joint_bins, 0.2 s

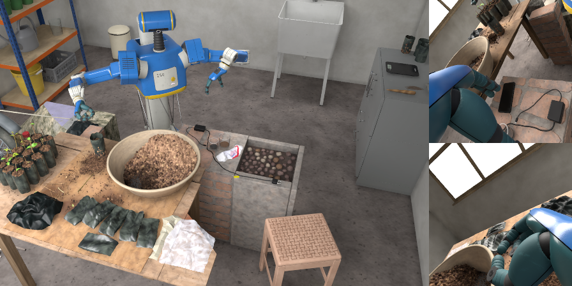R joints -47 57 58 122 88 -34 76, 412 -533 968, 78 56 -27, 56 -83 -8, 0, tips 17 36 106, 19 56 108, 7 44 70. L joints 36 77 -8 125 116 -83 -24, 400 204 936, 0 0 -100, -17 98 0, 96, tips 15 12 123, 21 -106 124, 4 -106 125. Torso joints 428. Base. Camera 2153 -732 2137, -68 36 -63, 47 88 0

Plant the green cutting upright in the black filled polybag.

141 136 123 108 157 117 74 25 128 127 129 128 130 128 128 128 130 128 128 128 128 128 128 128 255 128 128 128 128 128 128 128 128 128 128 128 128 128
